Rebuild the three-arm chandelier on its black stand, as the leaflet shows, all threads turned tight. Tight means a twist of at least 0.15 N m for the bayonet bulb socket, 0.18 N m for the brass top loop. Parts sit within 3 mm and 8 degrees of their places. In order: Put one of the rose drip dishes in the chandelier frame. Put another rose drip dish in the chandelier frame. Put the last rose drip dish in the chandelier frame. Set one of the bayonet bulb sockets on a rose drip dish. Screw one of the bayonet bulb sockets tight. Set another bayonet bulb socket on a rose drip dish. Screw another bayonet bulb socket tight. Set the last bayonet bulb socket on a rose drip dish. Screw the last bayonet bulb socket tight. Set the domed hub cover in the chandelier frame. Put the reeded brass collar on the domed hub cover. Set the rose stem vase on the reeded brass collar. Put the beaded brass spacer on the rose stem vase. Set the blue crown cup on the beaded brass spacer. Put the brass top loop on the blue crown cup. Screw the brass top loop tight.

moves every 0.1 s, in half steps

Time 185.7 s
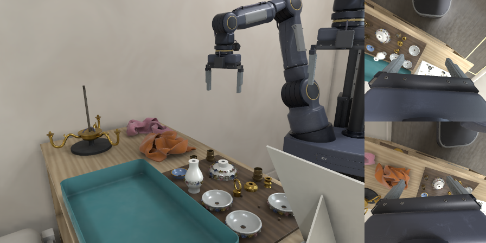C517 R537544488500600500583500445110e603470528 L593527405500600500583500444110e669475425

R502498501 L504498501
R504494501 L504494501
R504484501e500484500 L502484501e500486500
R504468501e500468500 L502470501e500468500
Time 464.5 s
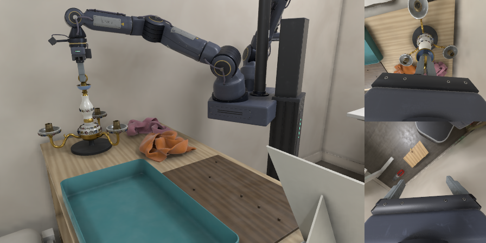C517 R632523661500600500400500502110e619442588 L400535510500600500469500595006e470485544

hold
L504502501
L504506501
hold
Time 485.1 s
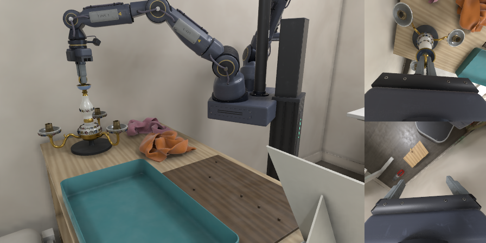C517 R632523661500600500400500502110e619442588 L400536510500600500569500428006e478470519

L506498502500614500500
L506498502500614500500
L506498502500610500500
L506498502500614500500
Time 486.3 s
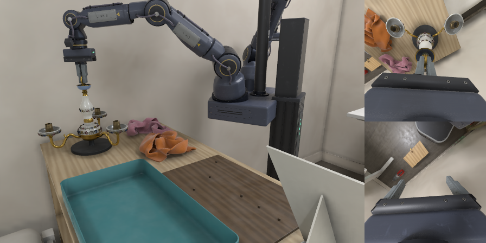C517 R632523661500600500400500502110e619442588 L400536510500600500402500518006e478471510

L504498498499614502500
L504498498499612502500
L503498500500610500500
L503498500500610500500
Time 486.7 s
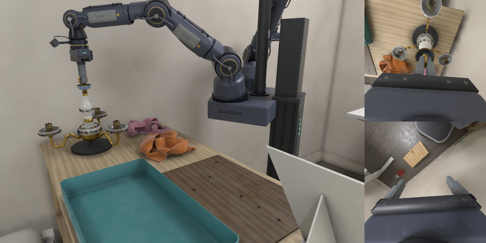C517 R632523661500600500400500502110e619442588 L400536510500600500448500585006e479472508

L503498500500612500500
L503498500500578500500
L503498500500534500500
hold
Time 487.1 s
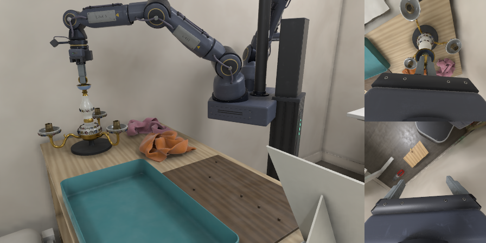C517 R632523661500600500400500502110e619442588 L400536510500600500492500600006e479473506

hold
L502498501500500500540
L502498501500500500540
L502498501500500500540
L502498501500500500540
L502498501500500500540
L502498501500500500540
L502498501500500500540
L502498501500500500540
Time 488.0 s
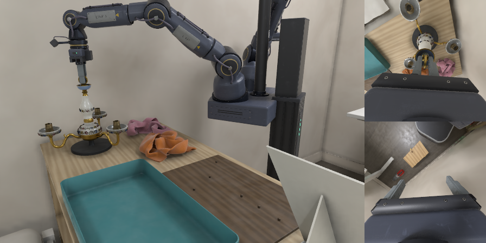C517 R632523661500600500400500502110e619442588 L400536510500600500492500600022e478473506

L503498500500500500535
hold
hold
hold
L503498500500498500500
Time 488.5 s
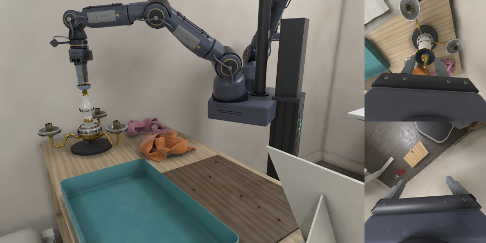C517 R632523661500600500400500502110e619442588 L400536510500600500492500600050e478473506

L503498500500466500500
L503496500500422500500
L502496501499398502500
L502498501499388502500
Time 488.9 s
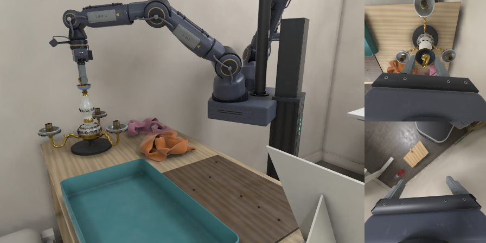C517 R632523661500600500400500502110e619442588 L400536510500600500446500584050e479472507

L502498501502388501500
L503498500502388501500
L503498500500388500500
L503498500500388500500
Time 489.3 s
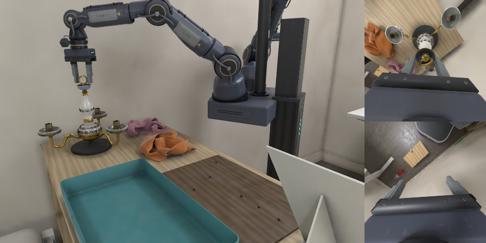C517 R632523661500600500400500502110e619442588 L400536510499600500401500517050e479471510

L502498501500388500500
L502496501500386500500
L503498500500390500500
L503498500502388501500
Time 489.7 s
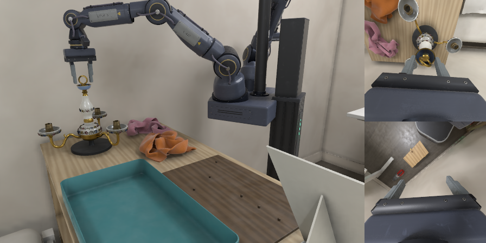C517 R632523661500600500400500502110e619442588 L400536510500600499422499438050e479470513

L503498500502388501500
L503498500500386500500
L502498501500386500500
L503498500500388500500
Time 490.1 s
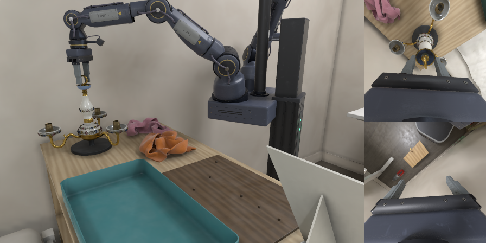C517 R632523661500600500400500502110e619442588 L400536510500600499495499400050e478470516

L503498500502390501500
L503498500502390501500
L502498501500390500500
L503498500500388500500
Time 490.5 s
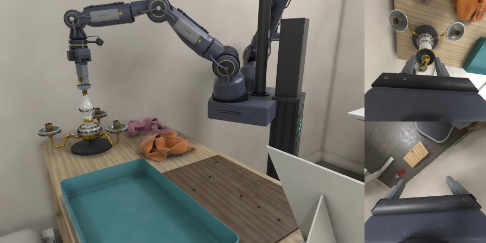C517 R632523661500600500400500502110e619442588 L400536510500600500570500429050e478469519

L503498500502388501500
L503498500502386501500
L503498500500388500500
L502498501500390500500
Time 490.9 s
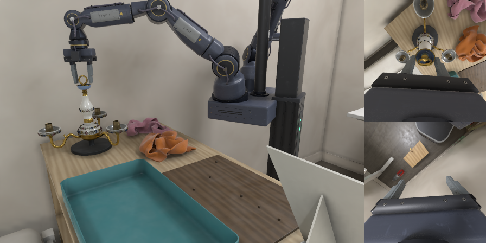C517 R632523661500600500400500502110e619442588 L400536510500600500600500505050e478469522

L502498501502390501500
L503498500502388501500
L503498500500388500500
L503498500500388500500
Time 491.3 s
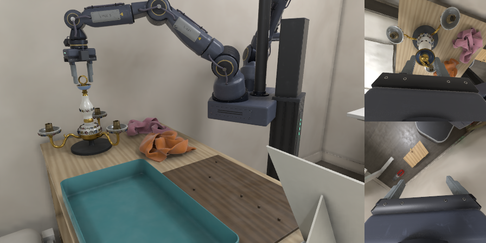C517 R632523661500600500400500502110e619442588 L400536510500600500563500577050e477470525

L502498501500388500500
L503498500500390500500
L503498500500420500500
L503498500500466500500
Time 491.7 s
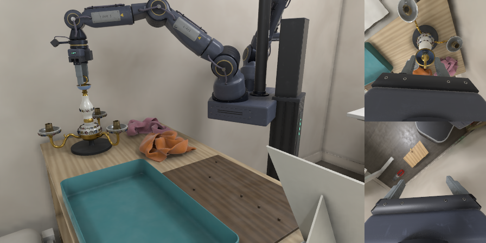C517 R632523661500600500400500502110e619442588 L400536510500600500495500600050e477471528

hold
hold
L503498500500502500460
L503498500500502500460
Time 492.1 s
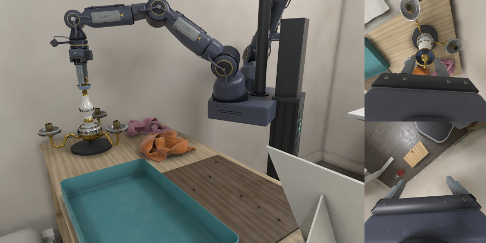C517 R632523661500600500400500502110e619442588 L401536510500600500491500600050e476471528

L501498498500500500460
L501498498500500500460
L502498501502500501466
hold
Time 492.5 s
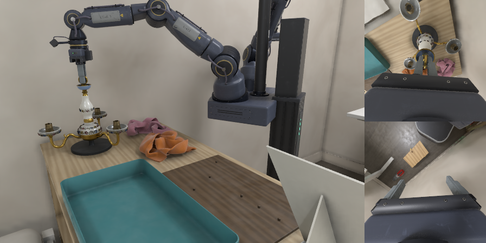C517 R632523661500600500400500502110e619442588 L400536510500600500491500600010e476471528

L503498500499500502500
hold
L503498500500502500500
L503498500500534500500
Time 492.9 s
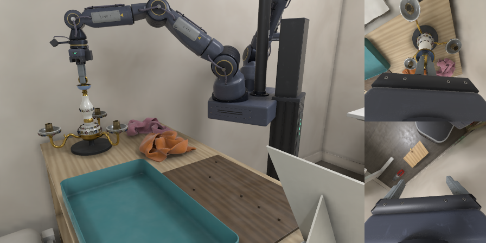C517 R632523661500600500400500502110e619442588 L400536510500600500495500600006e476471528

L503498500500578500500
L503498500500604500500
L503498500500612500500
L504498501500610500500
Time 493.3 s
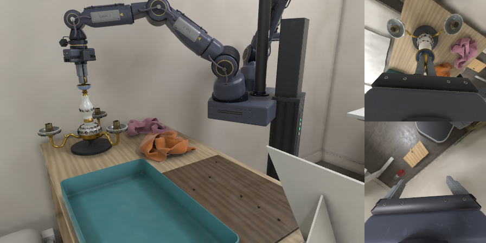C517 R632523661500600500400500502110e619442588 L400536510500600500565500576006e477470525

L504498501500612500500
L504498501500614500500
L504498501500614500500
L504498501500612500500
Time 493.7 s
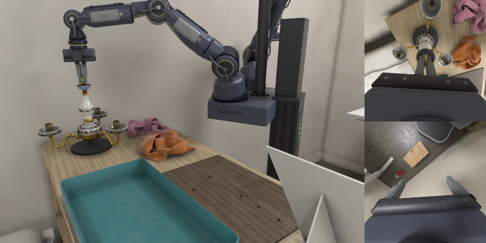C517 R632523661500600500400500502110e619442588 L400536510500600500600500502006e477470522

L504498501500614500500
L504498501499610502500
L504498501499612502500
L504498501499614502500
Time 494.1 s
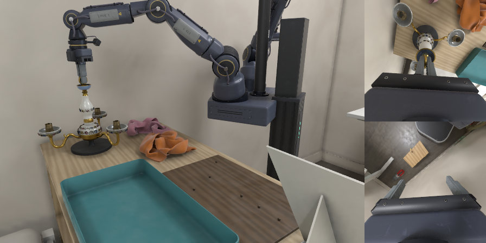C517 R632523661500600500400500502110e619442588 L400536510500600500568500427006e478470519

L504498501500612500500
L504498501500612500500
L504498501500612500500
L504498501500612500500
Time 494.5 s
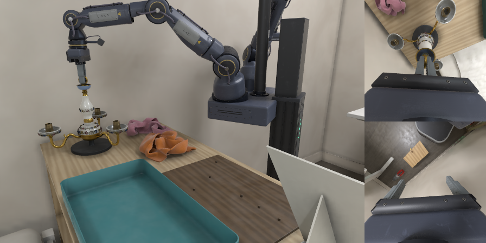C517 R632523661500600500400500502110e619442588 L400536510500600500491500400006e478470516

L504498501500614500500
L506498500500610500500
L506498500500610500500
L506498500500610500500
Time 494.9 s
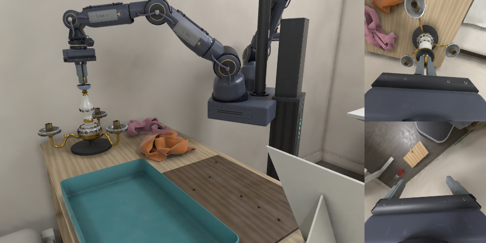C517 R632523661500600500400500502110e619442588 L400536510500600500421500439006e478470513

L506498500500614500500
L506498500500612500500
L506498500500610500500
L504498498499612502500
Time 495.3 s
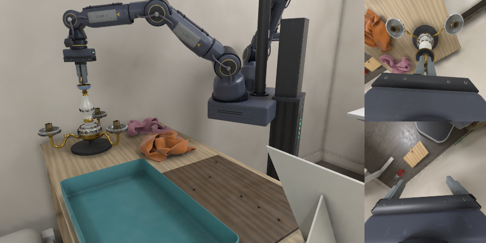C517 R632523661500600500400500502110e619442588 L400536510500600500402500518006e478471510

L503498500499612502500
L503498500500612500500
L503498500500612500500
L503498500499612502500
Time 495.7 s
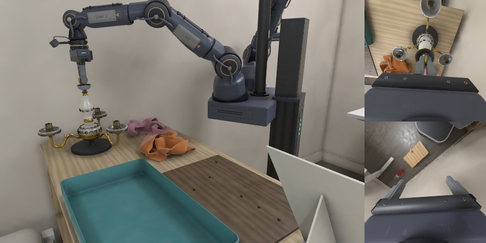C517 R632523661500600500400500502110e619442588 L400536510500600500448500586006e478472507

L503498500499608502500
L503498500500578500500
L503498500500536500500
hold
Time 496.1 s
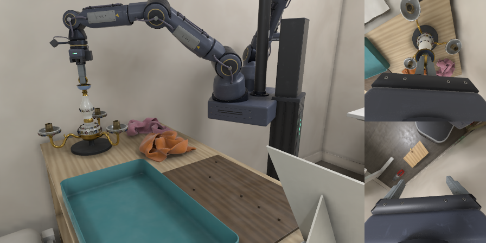C517 R632523661500600500400500502110e619442588 L400536510500600500491500600006e478473506

L503498500500502500500
hold
L503498500500500500540
L503498500500500500540
L503498500500500500540
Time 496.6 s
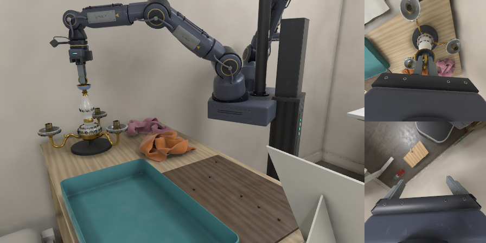C517 R632523661500600500400500502110e619442588 L400536510500600500491500600019e478473506

L503498500500500500538
hold
hold
hold
